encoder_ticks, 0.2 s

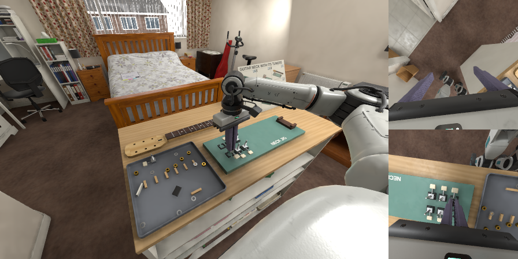R joints 85 71 -81 109 -91 102 -137, 389 -382 69, -10 -9 -99, 7 99 -10, 6. L joints 121 59 -103 99 -72 101 -92, 440 322 202, -1 0 -100, 74 -68 0, 128. Torso joints 366. Base. Camera 143 -46 467, 66 -42 -62, -54 -84 0
3018,2857,1121,3293,1018,3212,485,6,3420,2718,880,3175,1227,3201,998,128,366,0,0,2048

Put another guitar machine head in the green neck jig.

3017,2855,1120,3292,1017,3210,486,0,3420,2718,880,3175,1227,3201,998,128,366,0,0,2048
